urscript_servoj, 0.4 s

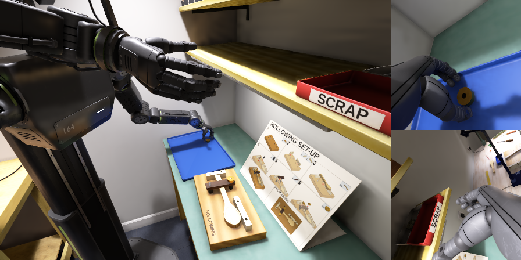R joints 143 40 -120 134 -133 69 22, 515 -79 646, 74 65 -16, 59 -75 -30, 81, tips 13 -10 103, 18 89 104, 3 90 105, -11 90 102, -24 88 86. L joints -16 27 34 70 10 -41 36, 270 635 34, -1 0 -100, -43 -90 0, 45, tips 12 -10 105, 20 -69 106, 5 -67 105, -8 -34 56, -18 -33 50. Torso joints 919. Base. Camera 619 -371 703, -34 80 -49, 93 35 -8
servoj([2.4894, 0.7003, -2.0993, 2.3313, -2.3272, 1.1973, 0.3856]) # right
rq_move(0) # right
set_thumb([0.013, -0.010, 0.103]) # right
set_index([0.018, 0.089, 0.104]) # right
set_middle([0.003, 0.090, 0.105]) # right
set_ring([-0.011, 0.090, 0.102]) # right
set_little([-0.024, 0.088, 0.086]) # right
servoj([-0.2787, 0.4672, 0.5959, 1.2208, 0.1821, -0.7236, 0.6272]) # left
rq_move(112) # left
set_thumb([0.012, -0.010, 0.105]) # left
set_index([0.020, -0.069, 0.106]) # left
set_middle([0.005, -0.067, 0.105]) # left
set_ring([-0.008, -0.034, 0.056]) # left
set_little([-0.018, -0.033, 0.050]) # left
set_torso([0.919])
set_base([0.000, 0.000, 0.0000])

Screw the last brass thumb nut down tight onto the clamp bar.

servoj([-0.2493, 0.4634, 0.5821, 1.1496, 0.1664, -0.6708, 0.6250]) # left
rq_move(153) # left
set_thumb([0.012, -0.017, 0.105]) # left
set_index([0.020, -0.062, 0.106]) # left
set_middle([0.006, -0.059, 0.105]) # left
set_ring([-0.008, -0.033, 0.056]) # left
set_base([0.000, 0.000, 0.0001])
